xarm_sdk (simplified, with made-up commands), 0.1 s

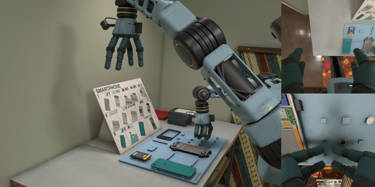R 385 -346 35, -16 1 -99, 0 -100 -1, 12, tips 19 -14 109, 19 14 109, -19 14 109, -19 -14 109. L 522 151 410, 0 0 -100, 0 -100 0, 112, tips 19 66 131, 19 -66 131, -19 -66 131, -19 66 131. Base. Camera 80 869 497, 46 -86 -21, -88 -48 5
right.set_servo_cartesian([384.6, -346.2, 34.8, -179.4, 9.4, 0.3])
right.set_gripper_position(92)
right.move_thumb(18.5, -14.2, 109.1)
right.move_index(18.6, 14.1, 109.1)
right.move_middle(-18.6, 14.1, 109.1)
right.move_ring(-18.6, -14.2, 109.1)
left.set_servo_cartesian([521.8, 151.3, 410.4, -180.0, 0.2, 0.0])
left.set_gripper_position(850)
left.move_thumb(18.6, 66.1, 131.1)
left.move_index(18.6, -66.1, 131.0)
left.move_middle(-18.6, -66.1, 131.0)
left.move_ring(-18.6, 66.1, 131.0)
base.move(0.0, 0.0, 0.0)

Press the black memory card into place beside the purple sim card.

right.set_servo_cartesian([351.8, -424.3, 34.1, -180.0, 9.9, 0.0])
right.set_gripper_position(94)
right.move_thumb(18.5, -14.4, 109.0)
right.move_index(18.6, 14.5, 109.0)
right.move_middle(-18.6, 14.7, 109.0)
right.move_ring(-18.6, -14.7, 109.1)
left.set_servo_cartesian([521.8, 151.5, 410.4, -179.9, 0.2, 0.0])
base.move(0.2, 0.0, 0.0)
